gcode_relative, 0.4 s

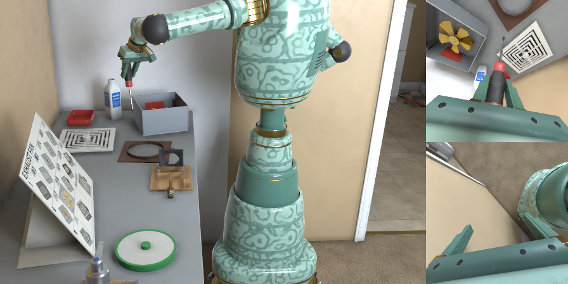R 12 -276 799, -29 -20 -94, -1 98 -21, 110. L 509 255 1046, 41 -9 -91, 40 91 9, 32. Base. Camera -557 1741 1579, 39 -82 -41, -90 -43 2

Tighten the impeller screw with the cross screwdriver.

T2 G91 G1 X34.4 Y-49.1 Z41.3 A-9.1 B-9.7 C6.4 S14.7
